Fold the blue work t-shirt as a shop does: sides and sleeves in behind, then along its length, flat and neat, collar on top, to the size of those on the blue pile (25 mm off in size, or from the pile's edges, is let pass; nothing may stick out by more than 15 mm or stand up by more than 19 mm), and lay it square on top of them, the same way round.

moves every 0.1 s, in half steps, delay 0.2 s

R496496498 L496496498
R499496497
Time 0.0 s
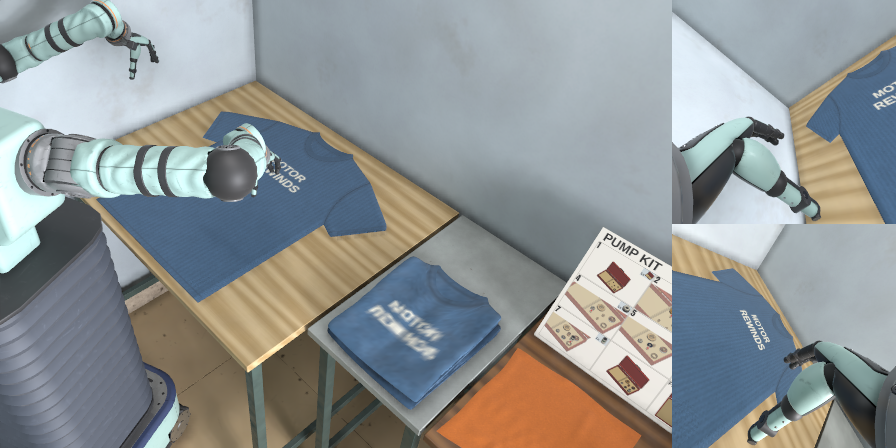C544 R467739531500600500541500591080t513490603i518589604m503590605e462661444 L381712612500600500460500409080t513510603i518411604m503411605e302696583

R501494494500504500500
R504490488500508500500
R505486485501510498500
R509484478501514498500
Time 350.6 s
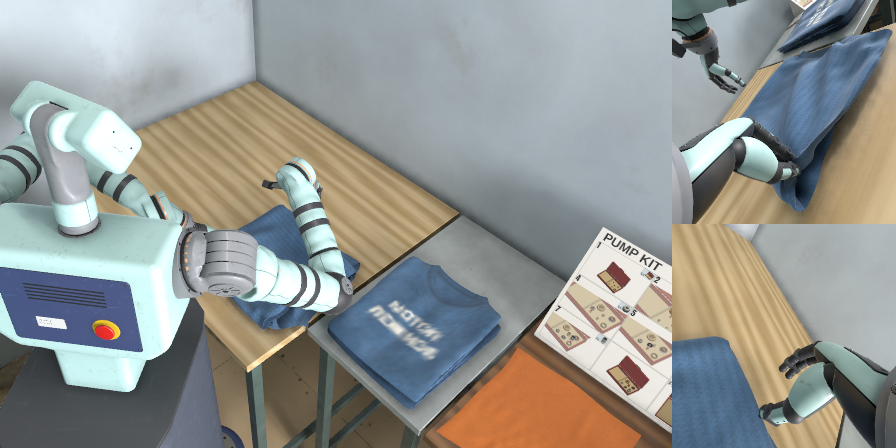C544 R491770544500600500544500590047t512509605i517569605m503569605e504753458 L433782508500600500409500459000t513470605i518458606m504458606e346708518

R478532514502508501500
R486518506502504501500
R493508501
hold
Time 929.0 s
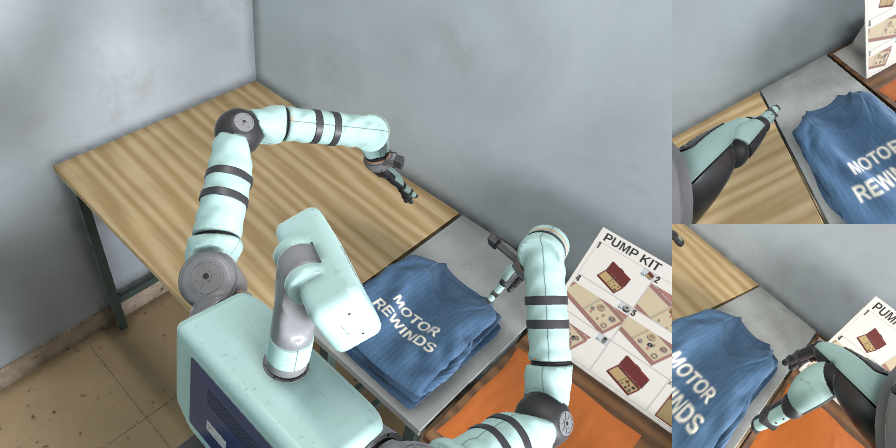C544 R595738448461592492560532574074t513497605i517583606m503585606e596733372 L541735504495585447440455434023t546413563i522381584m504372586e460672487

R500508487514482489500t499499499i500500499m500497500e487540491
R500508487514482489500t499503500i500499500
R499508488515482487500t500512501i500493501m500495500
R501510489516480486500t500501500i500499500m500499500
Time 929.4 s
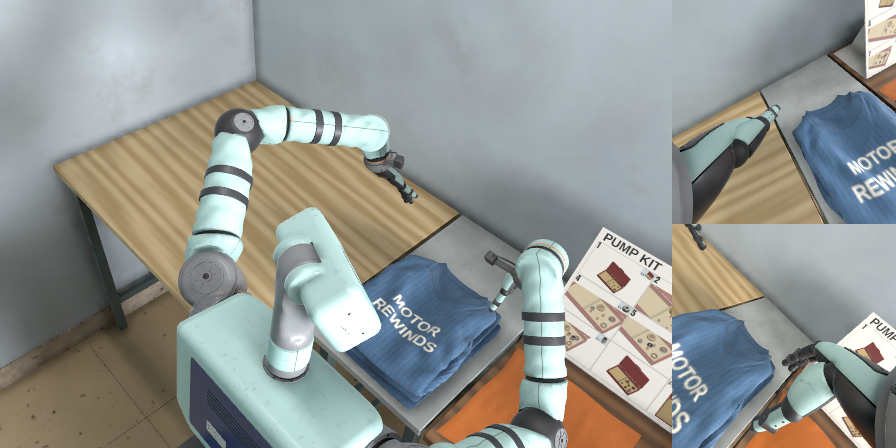C544 R595741446470595497552519583073t513497605i517582606m504583605e593741369 L541735504495585447440455434023t546413563i522381584m504372586e460672487

R500510487518480486500t500507500i500495500m500497500
R498512486518480486500t500496499i500502499m500499500
R499512488516480486500t500499500
R499512488517478484500t500507500i500496500m500495500
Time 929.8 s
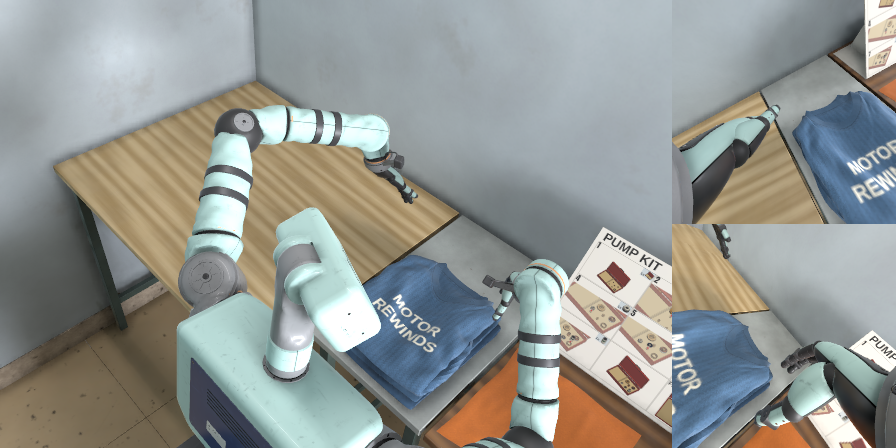C544 R596743444479598505541504591064t513502605i517579606m504580605e591747365 L541735504495585447440455434023t546413563i522381584m504372586e460672487

R497514487519478485500t500499500i500499500m499500500
R497516487518478486500t500507500i500495501m500498500
R496514489520478487500t500497499i500499500m500499500e474538480
R496514489521478488500t500503500i500497500m500497500
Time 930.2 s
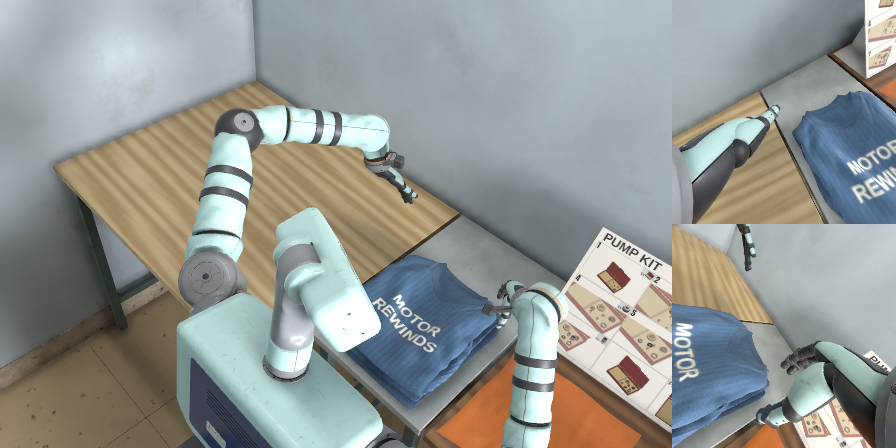C544 R596746443489598516525487596058t513506605i517576606m504576605e588756360 L541735504495585447440455434023t546413563i522381584m504372586e460672487

R496516489521478493500t500510500i500493500m500495500
R496516489521478497500t500499500i500502500m500499500
R496518489522478500500t500503500i500499500m500498500
R497518487522478500500t500494499i500502499m500501500
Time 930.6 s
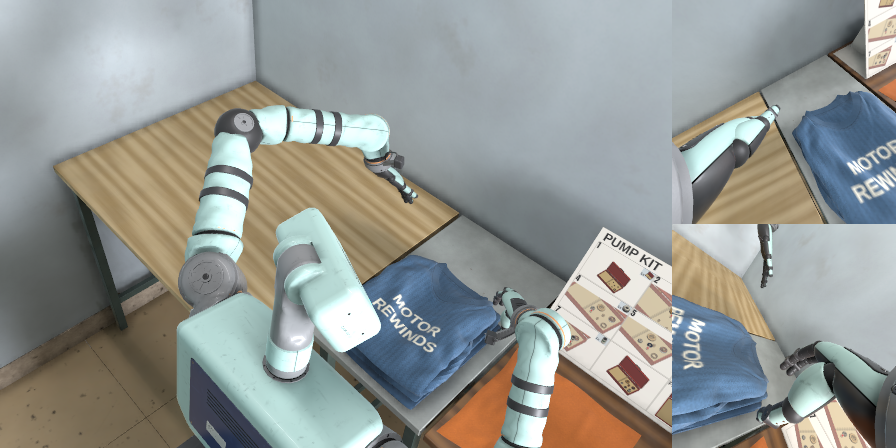C544 R595751441492595532505469595050t513510605i517572606m503574605e581765353 L541735504495585447440455434023t546413563i522381584m504372586e460672487

R497516487522478500500m500499500
R498516490522480500500
R497516492522480500500t500499500i500499500
R497516492521480499500e477514497
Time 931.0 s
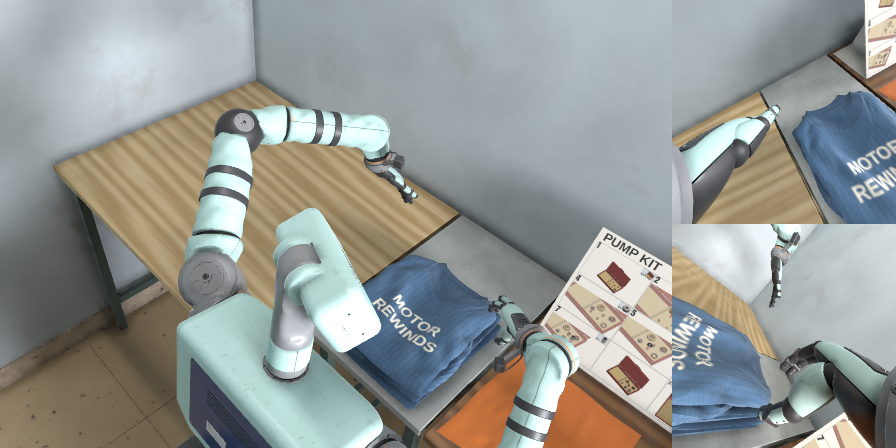C544 R595754439487589544491455589054t513507605i517573605m503574605e577770349 L541735504495585447440455434023t546413563i522381584m504372586e460672487

R497518492520482501500t500501500m500499500e479512501
R497518492518484500500t500501500e484510501
R498518495516484499500t500503500i500498500
R498516495515484501500t500508500i500495500m500498500
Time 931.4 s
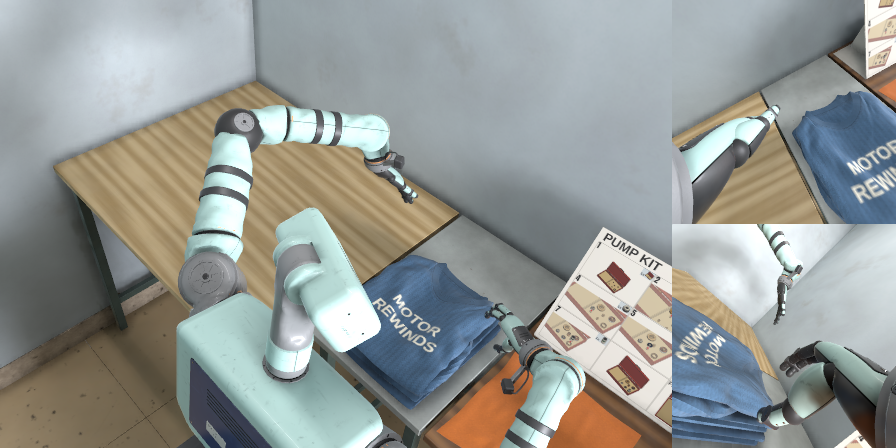C544 R594759438478579557477439576054t513506604i517572605m503573605e571774347 L541735504495585447440455434023t546413563i522381584m504372586e460672487

R498516495514484503500t500503500i500498500m500499500
R495518497512486504500t500499500m500499500
R493518501509486504500t500498500m500498500
R493516501508488506500
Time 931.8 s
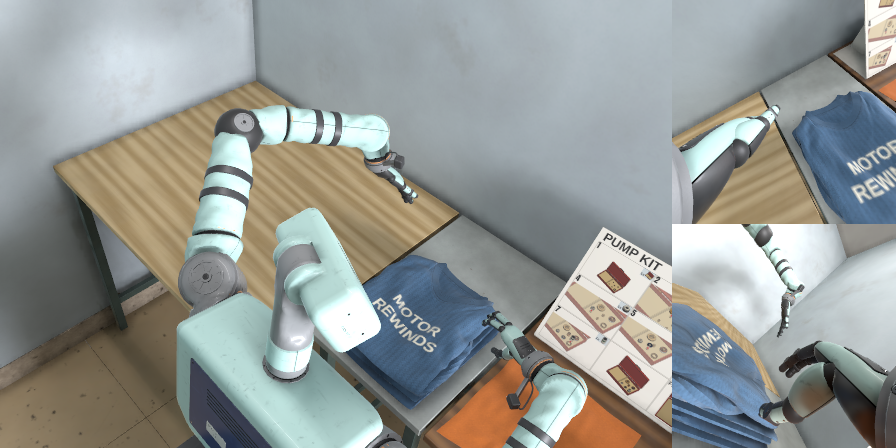C544 R594763438470572562469431565047t513511604i517569605m503571605e570775348 L541735504495585447440455434023t546413563i522381584m504372586e460672487

R491514500507490504500t500501500i500499500
R491512500505490503500
R494510499505492503500t500503500i500498500m500499500e508494502
R496506500505494503500t500507500i500496500m500497500
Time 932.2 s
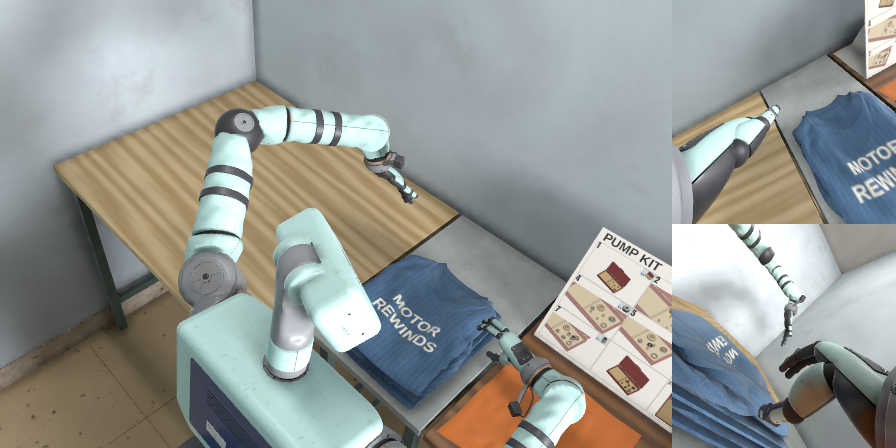C544 R592767438462567564466426558048t513509604i517569605m503570605e569775349 L541735504495585447440455434023t546413563i522381584m504372586e460672487

R496504498504496502500t500502500i500498500m500499500
R498502499t500499500i501500500m500499500
R498500499500498500500
Rt500498500i500501500
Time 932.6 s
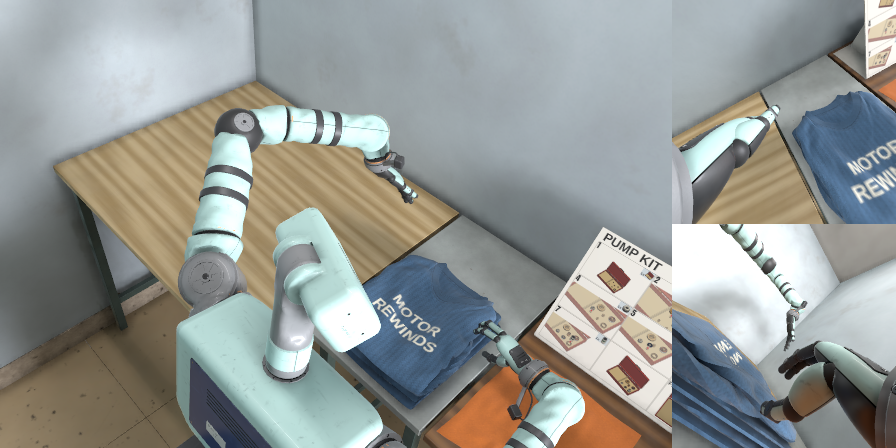C544 R591769438458564564465423554041t513513605i517566605m503568606e570774349 L541735504495585447440455434023t546413563i522381584m504372586e460672487

hold
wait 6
R497498496t500499500i500501500m500501500
R494500495
R489500495
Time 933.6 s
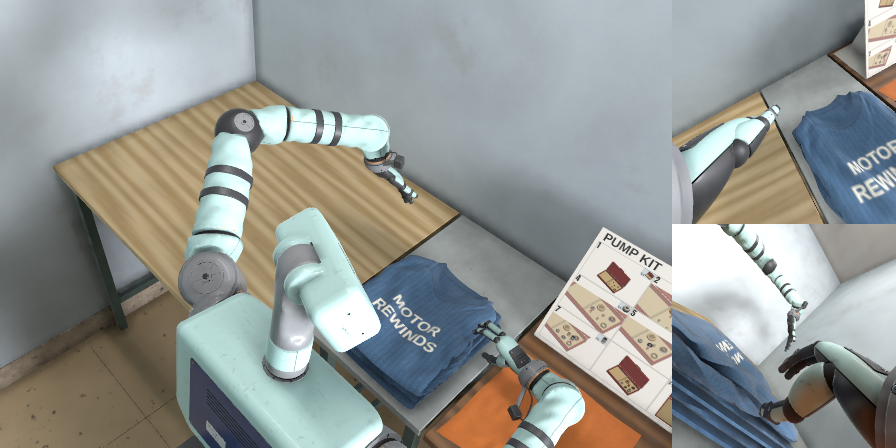C544 R591770439458564564465424554044t513511604i517568605m503568606e570774349 L541735504495585447440455434023t546413563i522381584m504372586e460672487

R489500495t500499500i500501500m500501500e500504491
R490502493t500499500i500501500e501502489
R490502493
R490502493
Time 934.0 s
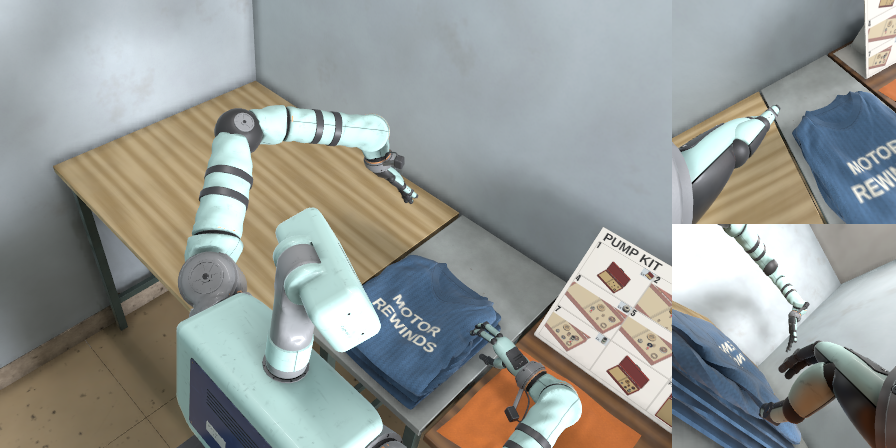C544 R589770438458564564465424554046t512510604i517568605m503569605e569775348 L541735504495585447440455434023t546413563i522381584m504372586e460672487

R490504493
R492502494
R492502494
R490502493
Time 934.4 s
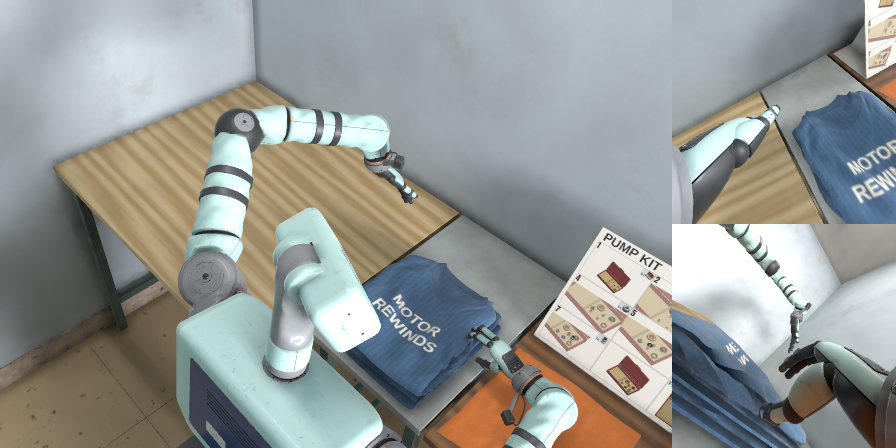C544 R587772437458564564465424554047t512510604i517569605m503569605e567776346 L541735504495585447440455434023t546413563i522381584m504372586e460672487

R490502493t500498500i500502500m500501500
R490502493
R489502495i500501500
R489500495m500501500e500502491
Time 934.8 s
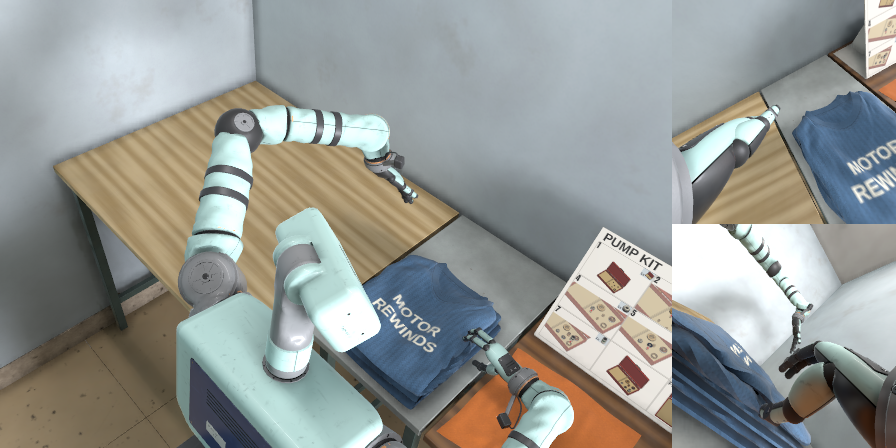C544 R585773435458564564465423554048t512509604i518570605m503570605e566777344 L541735504495585447440455434023t546413563i522381584m504372586e460672487

R489500495e504502488
R489502495e500502491
R489502495e499502493
R489500495e499500493
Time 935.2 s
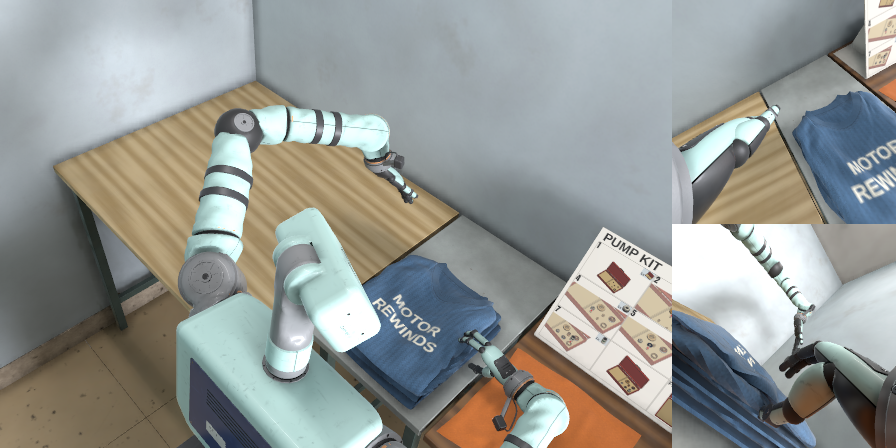C544 R583773435458564564465424554050t512508604i518571605m503570605e565778342 L541735504495585447440455434023t546413563i522381584m504372586e460672487

R490500497
R489500499
R489502499
R489502499
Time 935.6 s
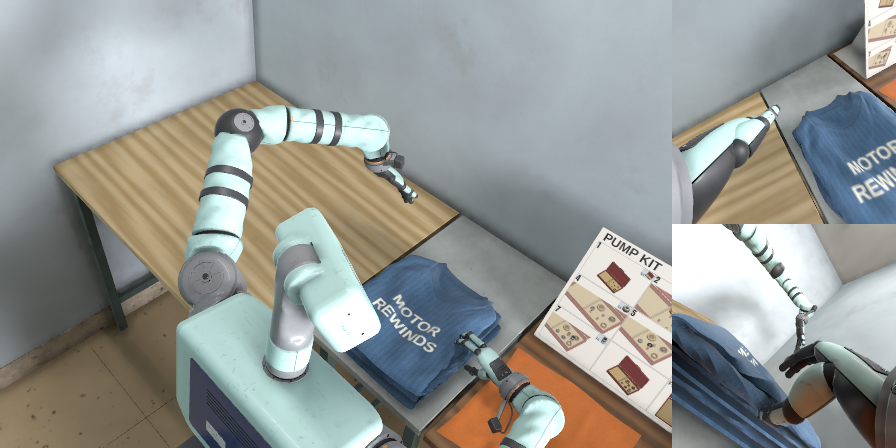C544 R581774434458564564465424554050t512508604i518571605m503570605e564779341 L541735504495585447440455434023t546413563i522381584m504372586e460672487

R488500501
R489498504
R490496506e502500501
R490496506e505498498
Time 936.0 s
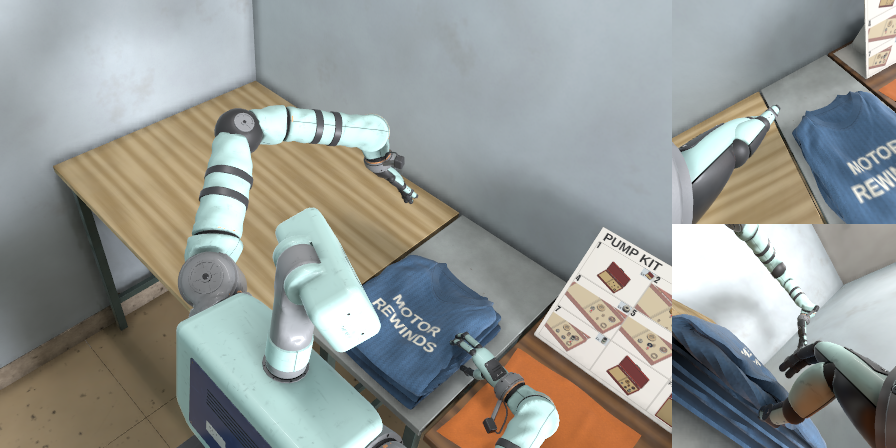C544 R579775435458564564465424554050t512508604i518571605m503570605e563779341 L541735504495585447440455434023t546413563i522381584m504372586e460672487

R491496505e504498500
R491496505e504498502
R493496505e504498502
R492496507e503498504
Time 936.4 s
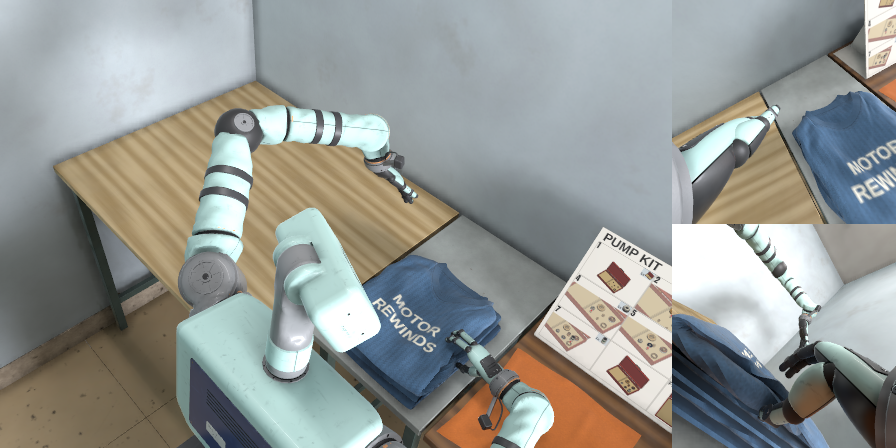C544 R577775436458564564465424554050t512508604i518571605m503571605e563779340 L541735504495585447440455434023t546413563i522381584m504372586e460672487

R490496506
R491496505
R493496505
R492494507
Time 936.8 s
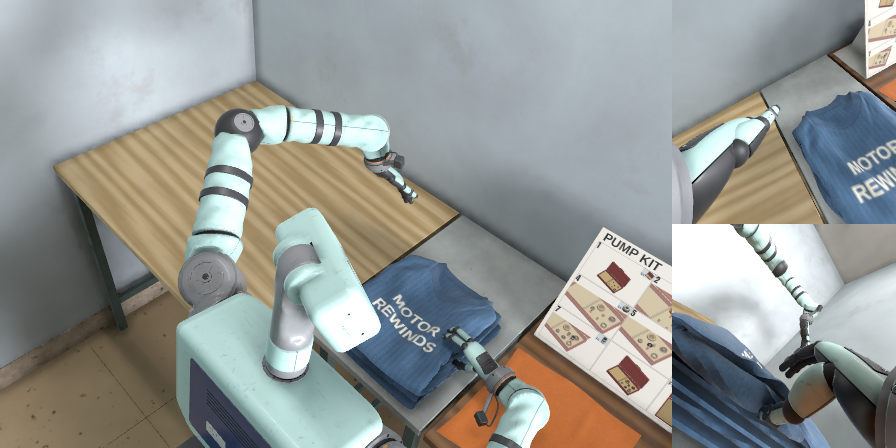C544 R575775438458564564465424554050t512508604i518571605m503571605e564779341 L541735504495585447440455434023t546413563i522381584m504372586e460672487

R492494507
R490494506
R490494506
R493496505e505498503
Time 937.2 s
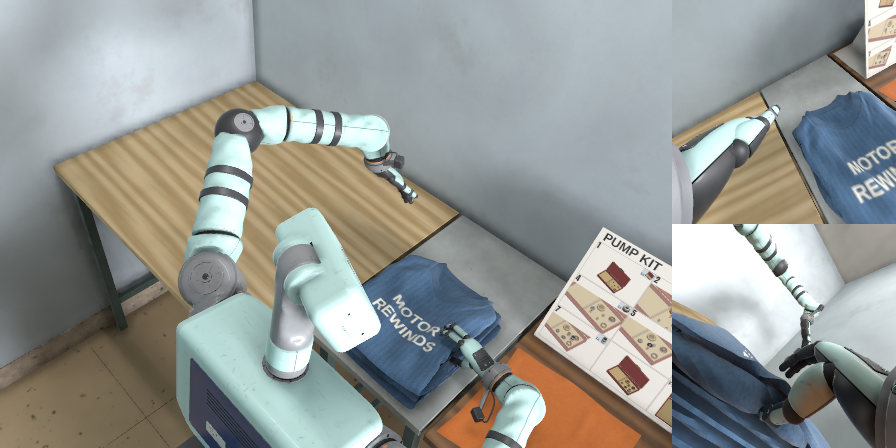C544 R573774440458564564465424554050t512508604i518571605m503571605e563779342 L541735504495585447440455434023t546413563i522381584m504372586e460672487

R494496504e510496498
R495496502e511496496
Re508496497
hold
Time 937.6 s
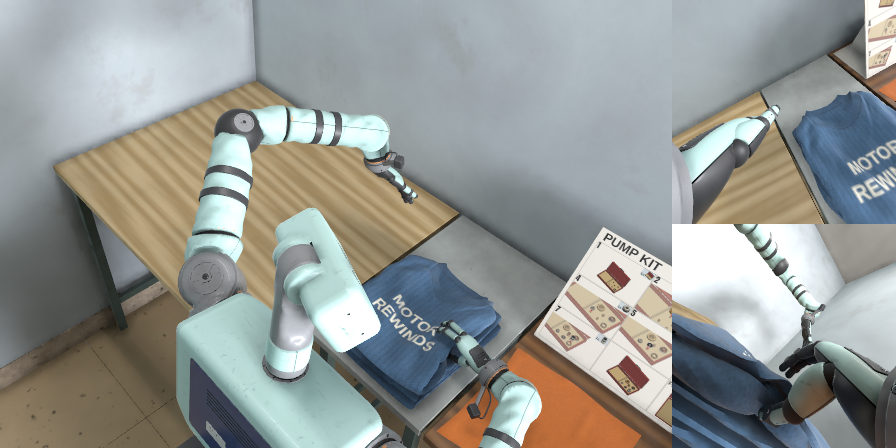C544 R572774442458564564465424554050t512508604i518571605m503571605e564779342 L541735504495585447440455434023t546413563i522381584m504372586e460672487

Rt501501500
hold
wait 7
R502498496
R506498492
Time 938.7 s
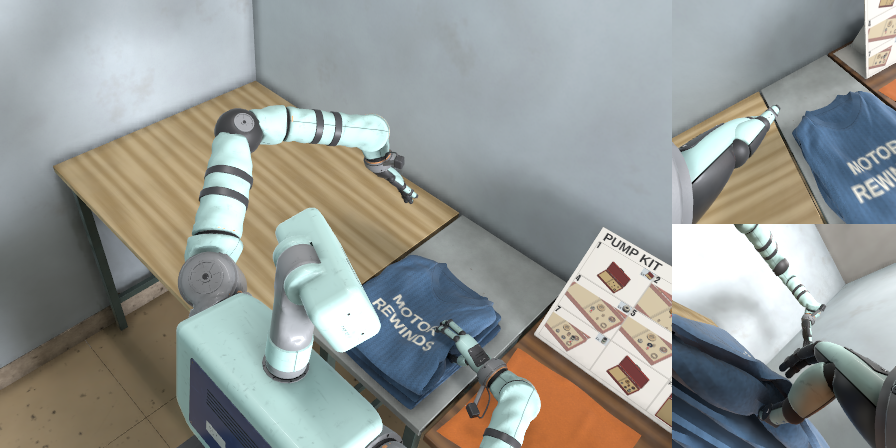C544 R571774442458564564465424554050t513508604i518571605m503571605e565778342 L541735504495585447440455434023t546413563i522381584m504372586e460672487

R512496484
R515496478
R517496475
R517496470
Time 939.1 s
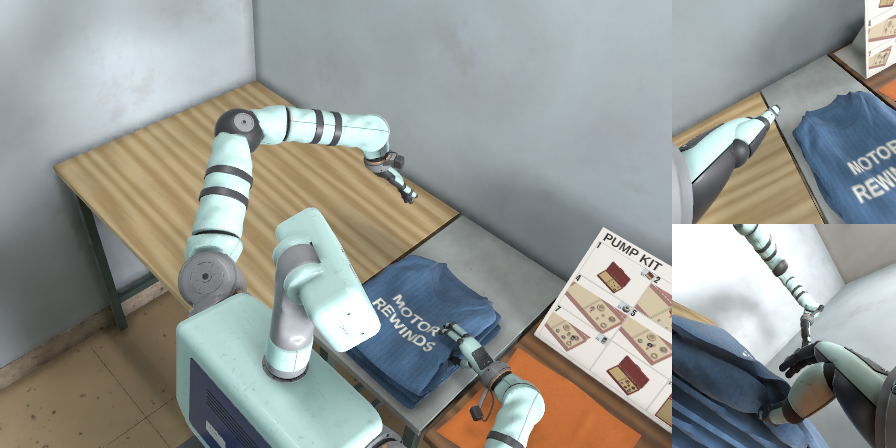C544 R573774440458564564465424554049t513508604i518571605m503571605e565778340 L541735504495585447440455434023t546413563i522381584m504372586e460672487

R514494467
R508492461
R498490463
R488490465
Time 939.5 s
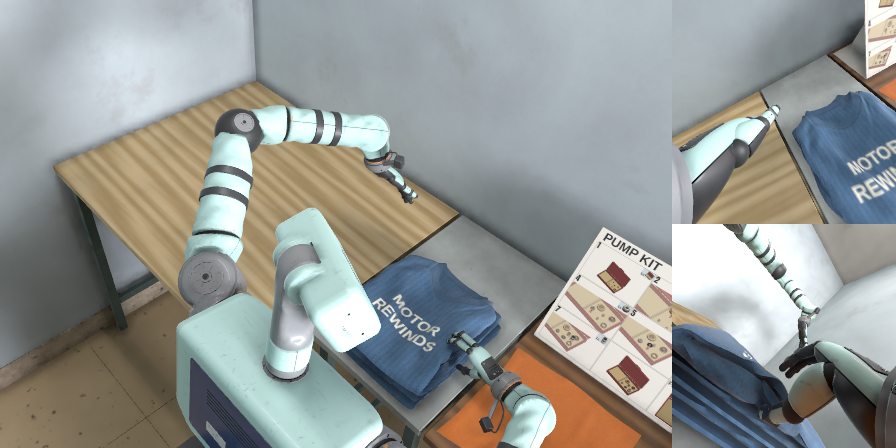C544 R577773432458564564465424554049t513508604i518571605m503571605e567778334 L541735504495585447440455434023t546413563i522381584m504372586e460672487

R486492471
R486496478
hold
R497496496
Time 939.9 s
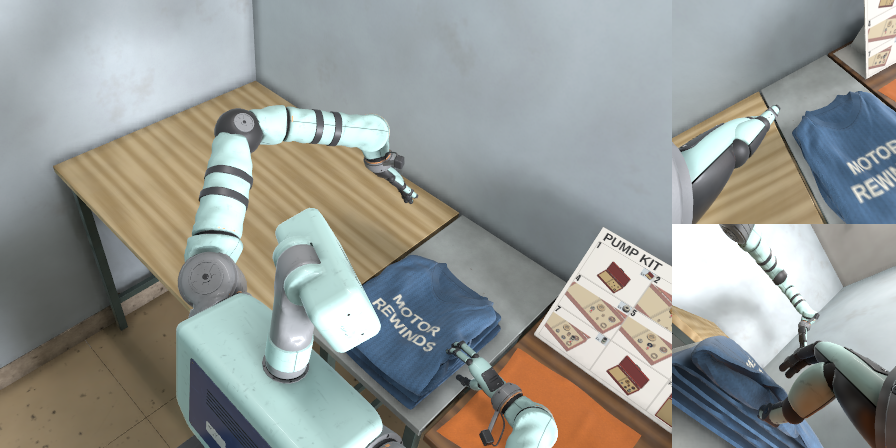C544 R575772426458564564465424554049t513508604i518571605m503571605e565779327 L541735504495585447440455434023t546413563i522381584m504372586e460672487

R498496499
hold
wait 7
R497498496
R494500495503500499500
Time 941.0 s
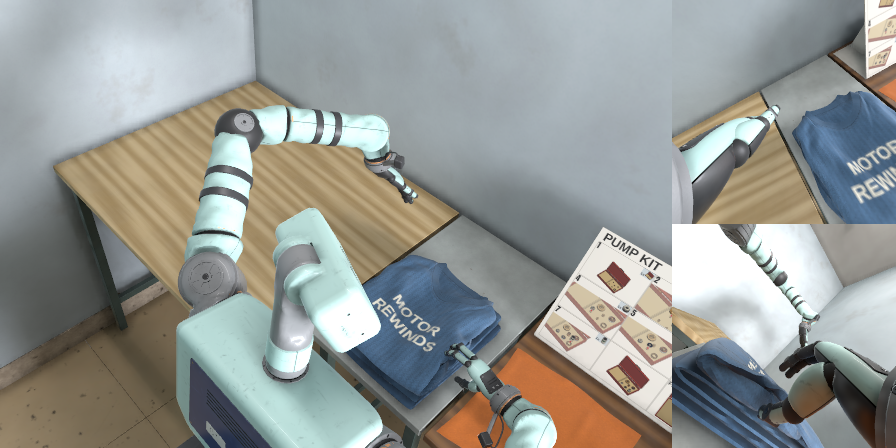C544 R574772425458564564465423554049t513508604i518571605m503571605e565779327 L541735504495585447440455434023t546413563i522381584m504372586e460672487

R491502496
R489504495
R489502495
R490502497
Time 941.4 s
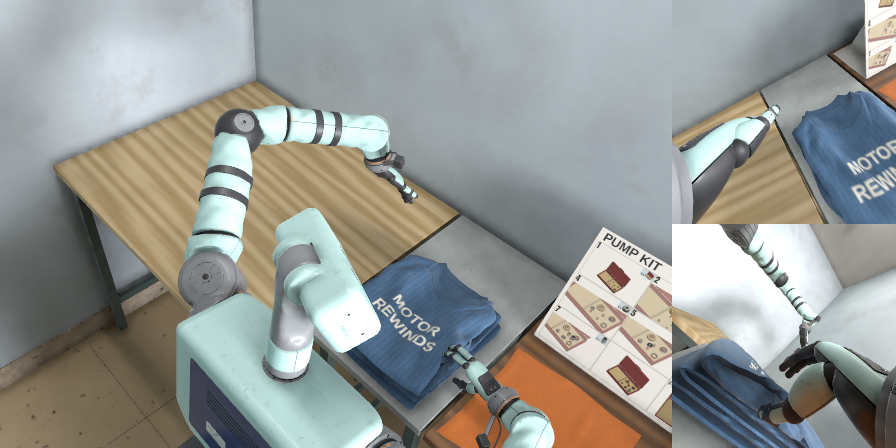C544 R573773425458564565464423553049t513508604i518571605m503571605e563779326 L541735504495585447440455434023t546413563i522381584m504372586e460672487

R490502497
R488502496
R487500498
R487500498
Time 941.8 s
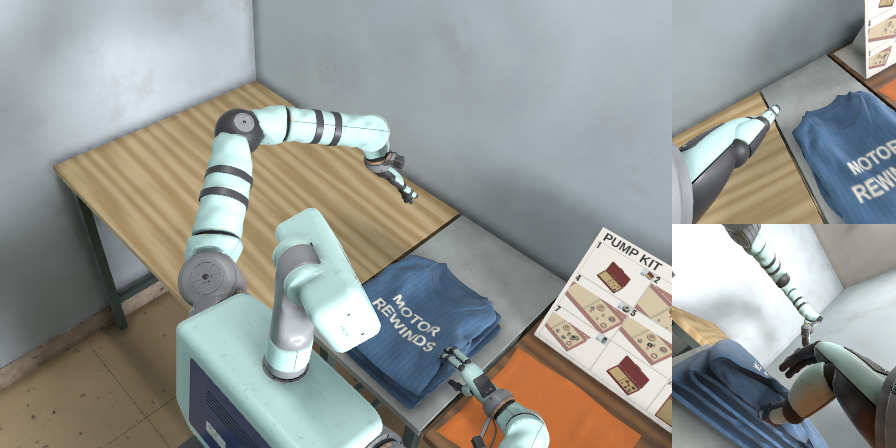C544 R571774424458564565464423553049t513508604i518571605m503571605e562780326 L541735504495585447440455434023t546413563i522381584m504372586e460672487

R489500499
R491500500
R490500502
R487498503
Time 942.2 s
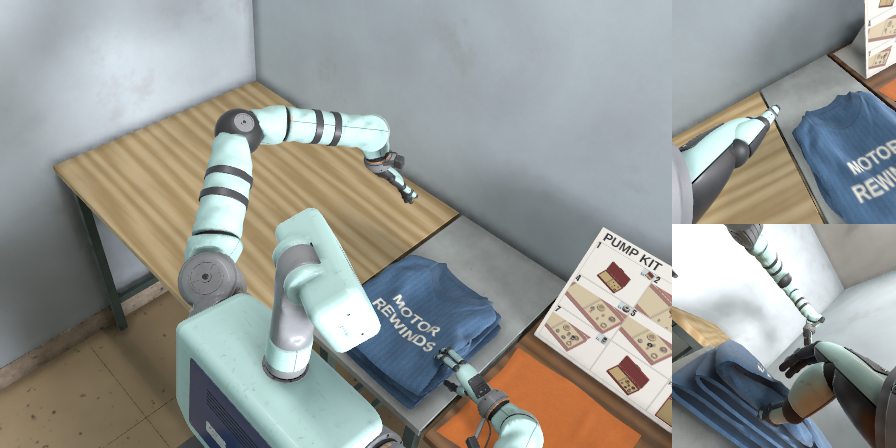C544 R568775425458564564464423553049t513508604i518571605m503571605e560781326 L541735504495585447440455434023t546413563i522381584m504372586e460672487

R487498503
R489498504
R491498505
R491498505
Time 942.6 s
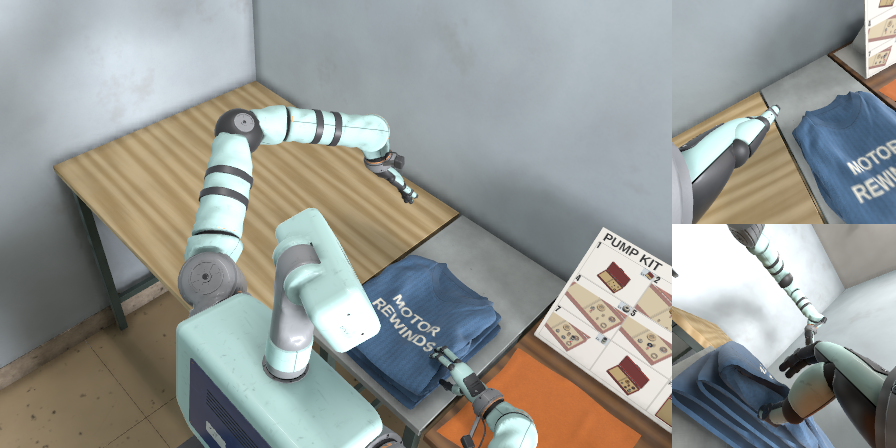C544 R566775426458564564464423553049t513508604i518571605m503571605e559781326 L541735504495585447440455434023t546413563i522381584m504372586e460672487

R491496505
R490496506
R492496507
R492496507
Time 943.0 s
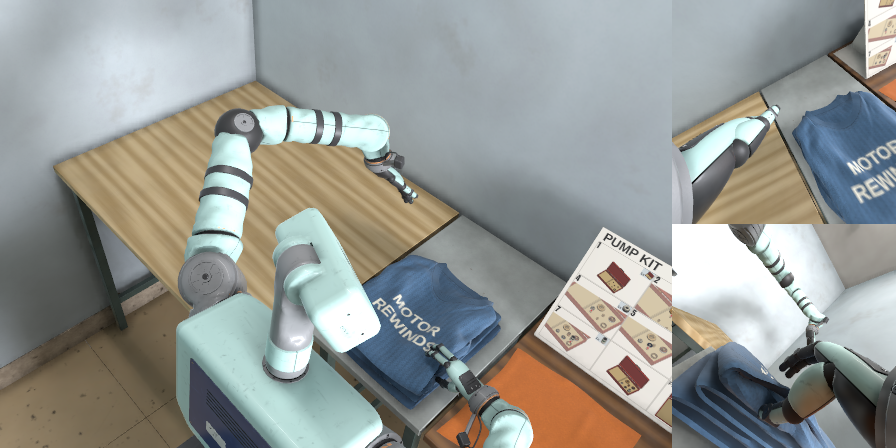C544 R564775427458564564464423553049t513508604i518571605m503571605e558782327 L541735504495585447440455434023t546413563i522381584m504372586e460672487

R490494506
R491494505
R494496504
R496498503
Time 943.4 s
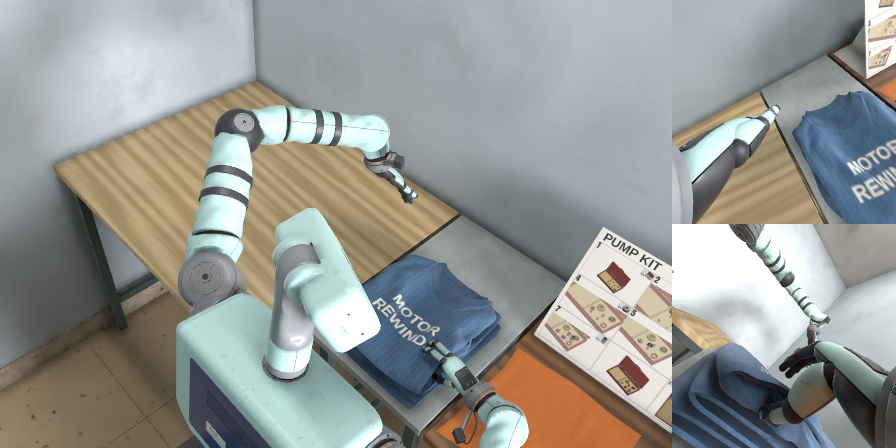C544 R563774429458564564464423553049t513508604i518571605m503571605e558782328 L541735504495585447440455434023t546413563i522381584m504372586e460672487

hold
hold
R501496494
R504496491
R507498490
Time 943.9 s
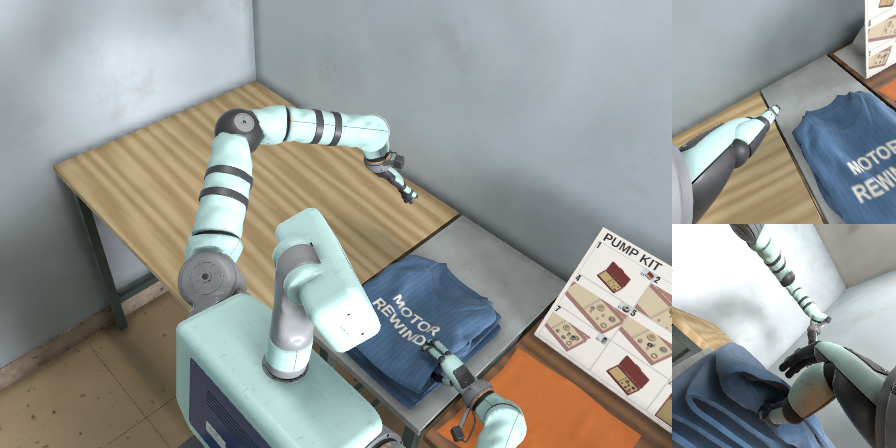C544 R562774430458564564464423553049t513508604i518571605m503571605e557782329 L541735504495585447440455434023t546413563i522381584m504372586e460672487

R507498490
R507496490
R507496490
R508496493
